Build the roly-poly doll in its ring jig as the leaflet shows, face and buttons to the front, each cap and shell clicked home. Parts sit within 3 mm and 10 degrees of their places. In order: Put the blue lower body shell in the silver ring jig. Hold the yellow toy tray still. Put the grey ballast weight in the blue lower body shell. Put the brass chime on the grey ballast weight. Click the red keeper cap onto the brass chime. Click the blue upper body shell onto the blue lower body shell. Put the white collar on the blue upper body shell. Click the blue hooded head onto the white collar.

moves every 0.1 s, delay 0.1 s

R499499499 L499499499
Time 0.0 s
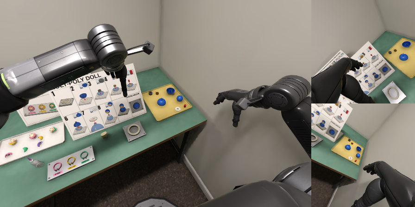C547 R569606338500600500468500595096t515488623i521606624m504606625r487607622l472604602e619595262 L468583354500600500533500405096t515512623i521394624m504394625r487393622l472396602e408549290

B503503500
B512510500
B524519500
B535527500
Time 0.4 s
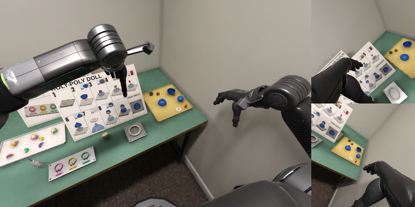C547 R568606339499600500468499595096t515488623i521606624m504606625r487607622l472604602e617595264 L467582354499600500533501405096t515512623i521394624m504394625r487393622l472396602e405549291

B542533500
B547537500
B546536499
B542534499
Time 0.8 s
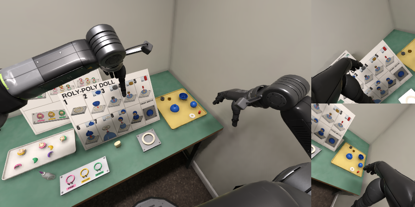C548 R569605338500600500468500595096t515488623i521606624m504606625r487607622l472604602e620595261 L467583354500600500533499406096t515512623i521394624m504394625r487393622l472396602e409549289

B534527500
B525520500
B512510500
hold
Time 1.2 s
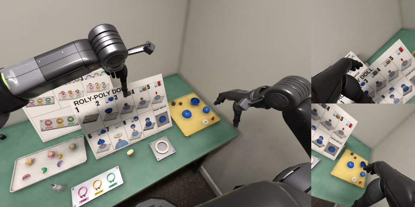C548 R570605338500600500468501595096t515488623i521606624m504606625r487607622l472604602e621595260 L469583353500600499533499405096t515512623i521394624m504394625r487393622l472396602e411549288

hold
hold
hold
hold
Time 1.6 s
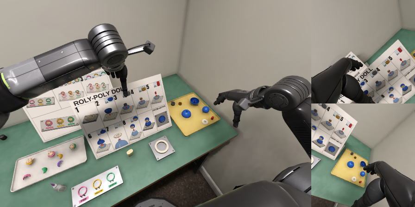C547 R569606339499600500468500595096t515488623i521606624m504606625r487607622l472604602e618595262 L468583354500600500533500405096t515512623i521394624m504394625r487393622l472396602e408549290

hold
hold
hold
hold
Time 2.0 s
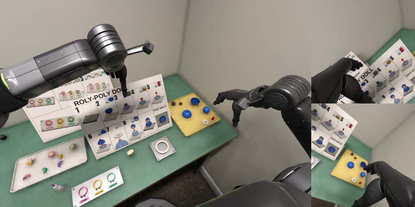C547 R569606338500600500468500595096t515488623i521606624m504606625r487607622l472604602e620595262 L468583354500600500533500405096t515512623i521394624m504394625r487393622l472396602e409549289

hold
Ri501500500r500489501l500498501
Ri502500500m501500500r500458494l502476507
Ri502500500m502500500r502437467l506446496
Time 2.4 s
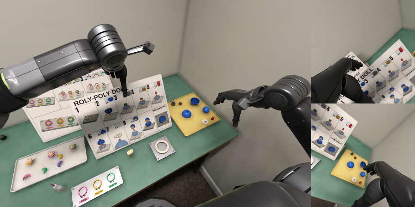C547 R569606338500600500468500595096t515488623i522605624m504606625r487589622l472597606e619595262 L468583354500600500533500405096t515512623i521394624m504394625r487393622l472396602e408549290

Rm502500500r503450448l507439468
Rl505462455 L499499499
Rl501489465
Rl500500486
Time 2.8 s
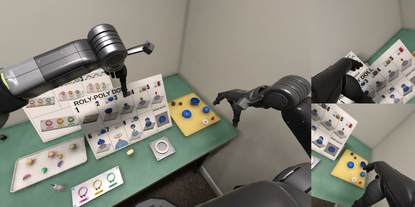C547 R569606338500600500468500595096t515488623i523606624m506606625r490540572l479537570e619595262 L468583354500600500533500405096t515512623i521394624m504394625r487393622l472396602e408549290

Ri500498501r500501495l500501494
R498501503t500506501i500491501m500494500 L496499497
R498505510t500511501i500486501m500488500 L491499494
R497512520500499500500t500511501i501488500m500488500r500500499 L483498489
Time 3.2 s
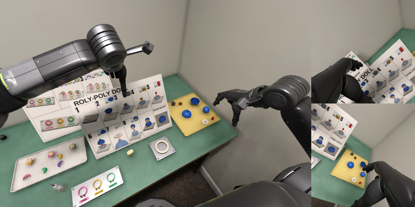C547 R569607340500600500468500595089t515494624i523596626m506600625r490541566l478539560e619594263 L466583353500600500533500405096t515512623i521394624m504394625r487393622l472396602e407549289

R496518530t500511500i501497500m500489500 L477498485
R494523539t500506500i500497500m500495500 L470498480
R494526544501499500500t500502500i500499500m500499500 L466498477
R494528545t500510501i499492500m500496500r500500498l500501498 L463497476
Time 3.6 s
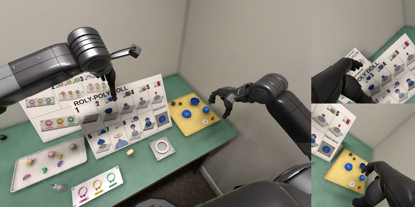C547 R567615354500600499466501594072t515503624i524590626m506591625r490540566l478539560e619592272 L456582346500600500533500405096t515512623i521394624m504394625r487393622l472396602e397549282

R495527545501499500500t500502500i500499500m500498500r499500500l501500500 L463497476
R495527545501499500500t500507500i500498500m500496500r500500499l501500499 L463497475
R495527546501498500500t500496500i500502500m500501500r500500501l500500501 L464498475
R494527545t500497500m500501500 L463498475
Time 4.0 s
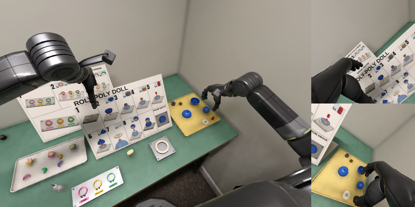C547 R566627373500600499464501593064t515509625i523587626m506588625r490540565l479539559e613594284 L442581336500600500533500406096t515512623i521394624m504394625r487393622l472396602e384550270

R494527545 L463498475
R494528545501499500500 L463497475
R494528546 L464497475
R494527544502498500500 L468497478
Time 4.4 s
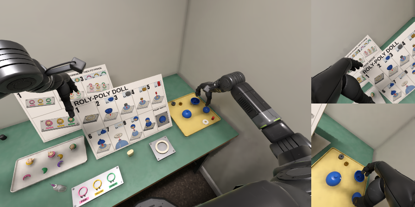C547 R564638391500600499463501593068t515505625i523588626m506589625r490540566l478539560e601599297 L428581327500600500533500405096t515512623i521394624m504394625r487393622l472396602e374550256

R494528541 L472497481
R495527531 L479497485
R497524518 L487498490
R498516507 L493499494
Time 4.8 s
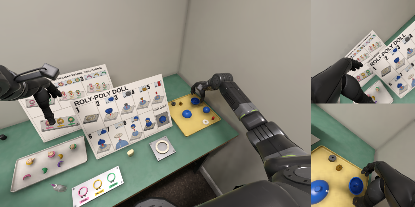C547 R563648403500600499462501592069t515505625i523588626m506589625r490540566l478539560e591600305 L420580321500600500533500405096t515512623i521394624m504394625r487393622l472396602e371550247

R499507502
hold
hold
L500499499
hold
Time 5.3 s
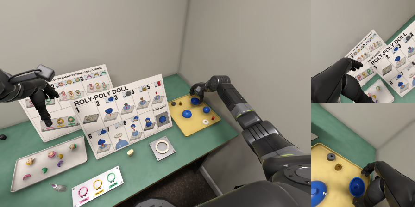C547 R562651404500600500462500592069t515505625i523588626m506589625r490540566l478539560e588600306 L418580321500600500533500405096t515512623i521394624m504394625r487393622l472396602e370550245

hold
R499497498 L499498497
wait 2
L500499499
hold
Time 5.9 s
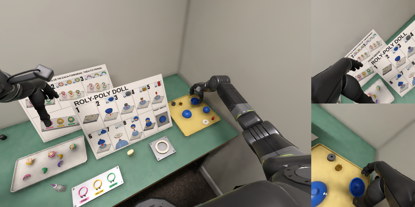C547 R562651404500600500462500592069t515505625i523588626m506589625r490540566l478539560e588600306 L418580320500600500533500405096t515512623i521394624m504394625r487393622l472396602e369550244

R500499499
R501503498
R502509497
R502513497
R501514498
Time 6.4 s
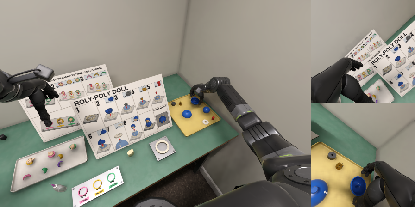C547 R563654404500600500462500592069t515505625i523588626m506589625r490540566l478539560e588601306 L418580320500600500533500405096t515512623i521394624m504394625r487393622l472396602e369550244

R500510499
hold
hold
R500499499
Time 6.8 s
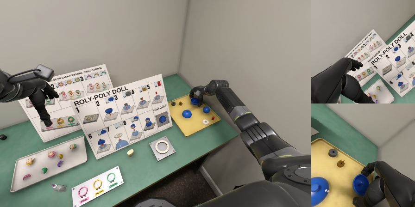C547 R563657404500600500462500592069t515505625i523588626m506589625r490540566l478539560e587602306 L418580320500600500533500405096t515512623i521394624m504394625r487393622l472396602e370550244

hold
Rt500502500i500498500m500497500
Rt500508500i500492500m500491500
Rt500511500i500489500m500488500
Rt500510500i500489500m500489500
Rt500503500i500495500m500495500
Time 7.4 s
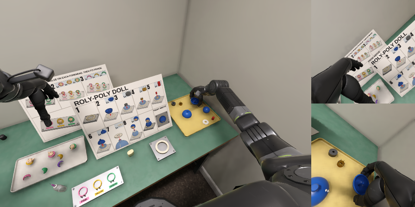C547 R563657404500600500462500592052t515513625i523580626m506579625r490540566l478539560e587602306 L418580320500600500533500405096t515512623i521394624m504394625r487393622l472396602e369550244

Ri500499500m500500499
Rt500507499i500498499m500498499r500500498l501500498
Rt501513498i500496499m500496499r500500497
Ri500495499m500495499l501500497
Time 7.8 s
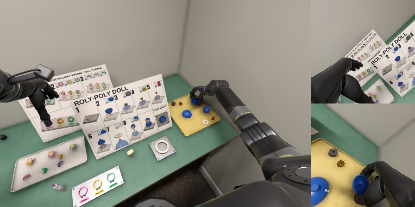C547 R563657404500600500462500592051t515513625i524578626m506578625r490540566l479539559e587602306 L418580320500600500533500405096t515512623i521394624m504394625r487393622l472396602e369550244

Rt501513498i499492499m500492498r500500497
Ri499491499r500500497l501500497
Rm500492499r500500497
Rr500500497l500500498
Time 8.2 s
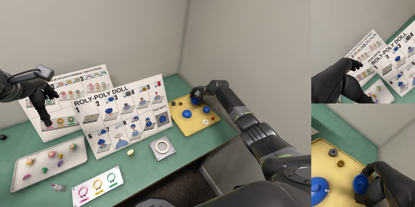C547 R563657404500600500462500592048t515514624i524577625m506577625r490540561l479539555e587602306 L418580320500600500533500405096t515512623i521394624m504394625r487393622l472396602e369550244

Ri499493499r500500497l500500498
R500492499
R500481499t501514498r500501498l500501498
R496470493500499500500
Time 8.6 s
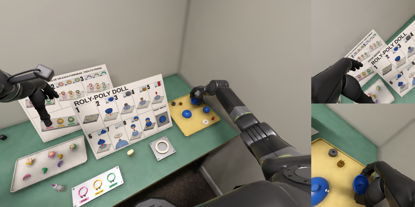C547 R563656404500600500462500592048t515514624i523577625m506577625r490540558l479539553e588601306 L418580320500600500533500405096t515512623i521394624m504394625r487393622l472396602e369550244

R490464484
R482470471500498500500r499501499l500501499
R476482460
R472494453499498500500
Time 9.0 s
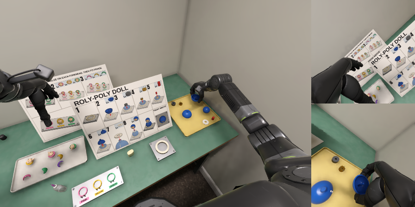C547 R559645398500600501461499592048t515514624i523577625m506577625r490541557l479541552e593601302 L418580320500600500533500405096t515512623i521394624m504394625r487393622l472396602e369550244

R470499451r500501499l500501499
R470499451
R470499451499499500500e506512474
R470498452499498501500
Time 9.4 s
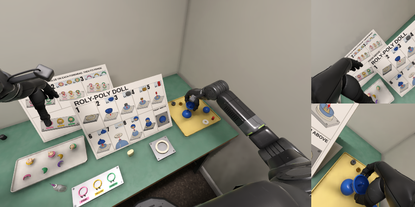C547 R548643380501600500459500591048t515514624i523577625m506577625r490542556l478542551e599605292 L418580320500600500533500405096t515512623i521394624m504394625r487393622l472396602e369550245

R470499452
R469499453500498500500
R467499453
R466499454
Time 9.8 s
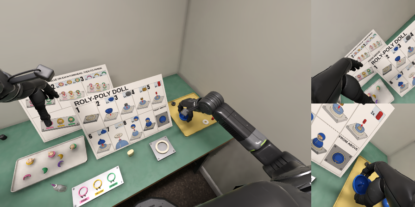C547 R535643359500600501457499590048t515514624i523577625m506577625r490542556l478542551e599611281 L418580320500600500533500405096t515512623i521394624m504394625r487393622l472396602e369550245

R465499456499499500500
R464499457499498500500
R462499458
R464501462500498500500
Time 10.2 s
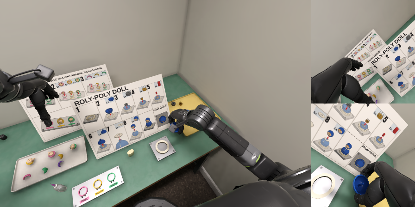C547 R521643341500600500455500589048t515514624i523577625m506577625r490542556l478542551e593617275 L418580320500600500533500405096t515512623i521394624m504394625r487393622l472396602e370550245

R468505467
R476510476
R484515484499499500500
R492519492t500513498r500501500
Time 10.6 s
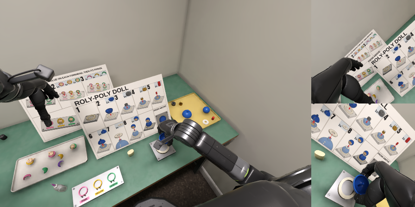C547 R510646330500600501454500589048t515514624i523577625m506577625r490542556l478542551e587622271 L418580320500600500533500405096t515512623i521394624m504394625r487393622l472396602e370550245

R497520496
R499515498
hold
hold
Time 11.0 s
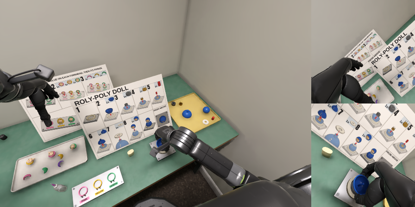C547 R508653328500600500453500589048t515514624i523577625m506577625r490543556l478542551e586623268 L418580320500600500533500405096t515512623i521394624m504394625r487393622l472396602e370550245

hold
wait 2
R502500501
hold
R501500501
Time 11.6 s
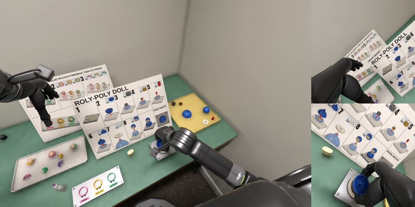C547 R508653328500600500454500589048t515514624i523577625m506577625r490543556l478542551e587622268 L418580320500600500533500405096t515512623i521394624m504394625r487393622l472396602e370550245

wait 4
R501500499
R501501499
R501503499
R501504499
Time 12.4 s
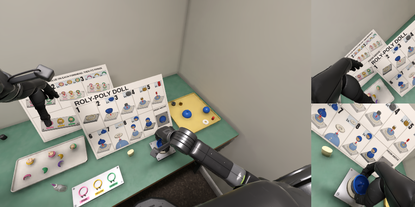C547 R508653328500600500453500589048t515514624i523577625m506577625r490543556l478542551e587622268 L418580320500600500533500405096t515512623i521394624m504394625r487393622l472396602e370550245

R500504499
R500504500
R500504500
R501503500
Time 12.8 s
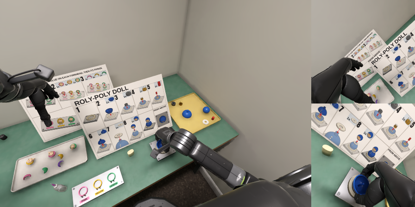C547 R508655328500600500454500589048t515514624i523577625m506577625r490543556l478542551e587623267 L418580320500600500533500405096t515512623i521394624m504394625r487393622l472396602e370550245

hold
hold
Rt501513499i500494499
R500500500t500506500i500497500m500497499
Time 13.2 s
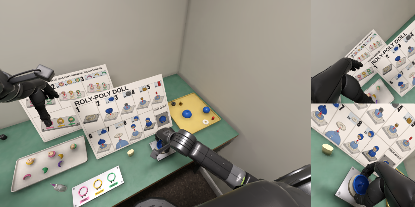C547 R509656328500600500453500589048t515514624i523577625m506577625r490543556l478542551e587623267 L418580320500600500533500405096t515512623i521394624m504394625r487393622l472396602e370550245

R500501500t500499500i499500500m500501500
R500500500i500501500
Rt500499500i500502500m500502500
R501498500t500499500i500503500m500502500
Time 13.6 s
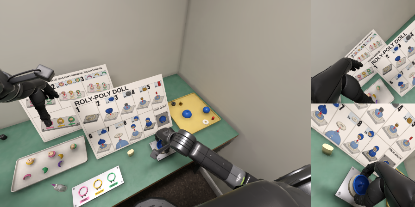C547 R508656328500600500454500589051t515512624i523578625m506578625r490543556l478542551e587623267 L418580320500600500533500405096t515512623i521394624m504394625r487393622l472396602e370550245

Rt500497500i500504500m500503500
R500498500t500493500i500508500m500509500r500500503l500499501
Rt500494500i500507500r500500504l501498505
Rt500497500r500499504l500498504
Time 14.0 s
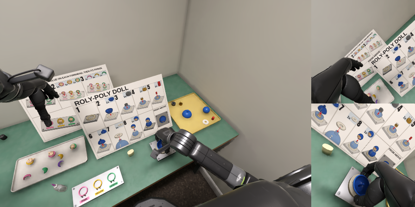C547 R508656328500600500454500589062t515507624i524585625m506585625r490543558l478541551e587623267 L418580320500600500533500405096t515512623i521394624m504394625r487393622l472396602e370550245

Rr500498506l501498506
Rr500498504
R501493500t500507500i500494500m500494500r500498505l501500504
R502482501t500513500i500488500m500489500
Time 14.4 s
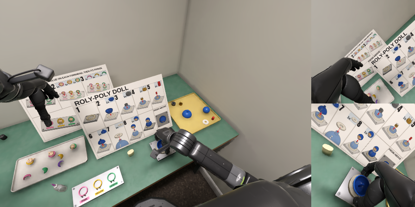C547 R508656328500600500454500589067t515506624i524587625m506588625r490541564l479539558e587623268 L418580320500600500533500405096t515512623i521394624m504394625r487393622l472396602e370550245

R509474508t500513500i500488500m500488500
R521473518t500506500i500493500
R534480528t501509499i500496500m500495499r500501499l500500499
R542490534t500499500m500498500r500501500l500499500
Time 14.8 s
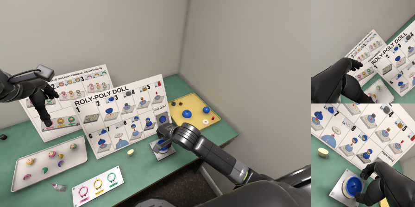C547 R514646332500600500454500589041t515519624i524575625m506575625r490540566l479539559e592619273 L418580320500600500533500405096t515512623i521394624m504394625r487393622l472396602e370550245

R544497539t500502500i500497500m500497500
R542500541t501511498i499493499m500493499r500500499l500500499
R538500545t500501500i500499500m500499500r500499500l500501500
R531501548t500506499i500496499m500497499
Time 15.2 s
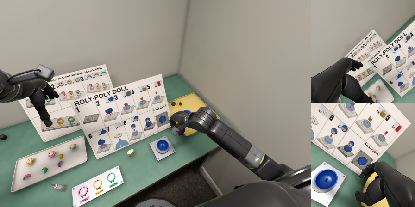C547 R530645348500600499453501588028t516526623i523569625m506570625r490541565l479539559e601611278 L418580320500600500533500405096t515512623i521394624m504394625r487393622l472396602e369550245

R522501553t499495502i501502501m500502501r500500501
R511501556t499497501
R500500557
R491500556t500499500i500501500
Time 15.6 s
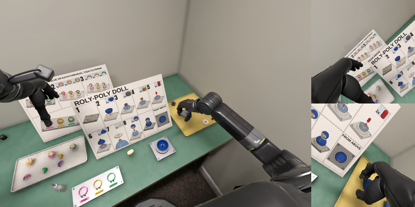C547 R537646369500600499453501589033t515523625i524571626m506571625r490540566l478540559e596608290 L418580320500600500533500405096t515512623i521394624m504394625r487393622l472396602e369550245

R485500556
R483500555
R484505549
R486513539
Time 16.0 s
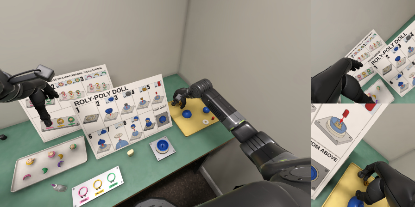C547 R532646391500600499453501589034t515523625i524571626m506571625r490540566l478540559e581606305 L418580320500600500533500405096t515512623i521394624m504394625r487393622l472396602e370550244

R490521525
R495523512
R498519503
hold
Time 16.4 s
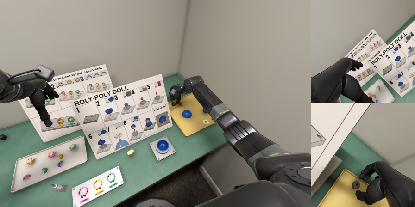C547 R529654401500600499454501589034t515523625i524571626m506571625r490540566l478540559e574605309 L418580320500600500533500405096t515512623i521394624m504394625r487393622l472396602e370550244

hold
hold
hold
hold
R500499498
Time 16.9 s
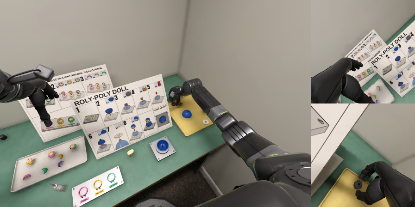C547 R529656401500600500454500589034t515523625i524571626m506571625r490540566l478540559e573605309 L418580320500600500533500405096t515512623i521394624m504394625r487393622l472396602e370550244

hold
hold
R500499499
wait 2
R500500499
R501502499
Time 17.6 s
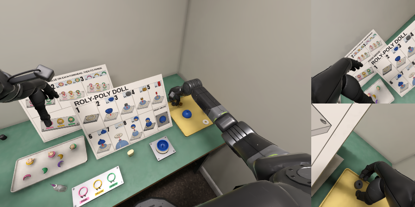C547 R529656400500600500454500589034t515523625i524571626m506571625r490540566l478540559e573606309 L418580320500600500533500405096t515512623i521394624m504394625r487393622l472396602e370550244

R501503500
R501504500
R500504500
R500504499
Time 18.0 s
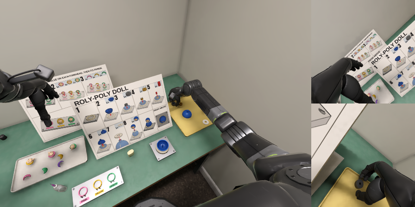C547 R529658401500600500454500589034t515523625i524571626m506571625r490540566l478540559e573606309 L418580320500600500533500405096t515512623i521394624m504394625r487393622l472396602e370550244

R500504499
R500504499
R500499499
hold
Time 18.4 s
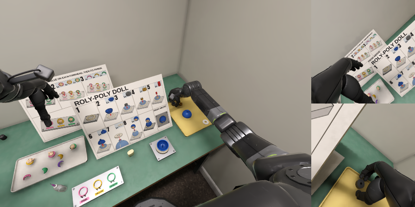C547 R529659401500600500454500589033t515523625i524570625m506570625r490540566l478540559e572606309 L418580320500600500533500405096t515512623i521394624m504394625r487393622l472396602e370550245

hold
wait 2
Rm500501500
hold
R502499497m501502500
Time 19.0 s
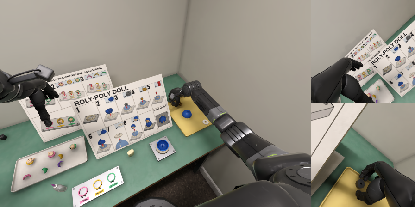C547 R529659401500600500454500589033t515523625i524571626m506571625r490540566l478540559e572606309 L418580320500600500533500405096t515512623i521394624m504394625r487393622l472396602e370550244

R503498495
R504498493m500501500
R503498493m500499500
R503499495
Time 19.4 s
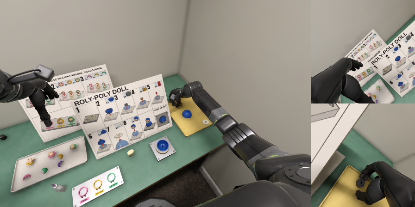C547 R530659399500600500454500589034t515523625i524571626m507572625r490540566l478540559e575607307 L418580320500600500533500405096t515512623i521394624m504394625r487393622l472396602e370550244

Rm500499500
R501499499
hold
R500499499
R500499498
R502499496
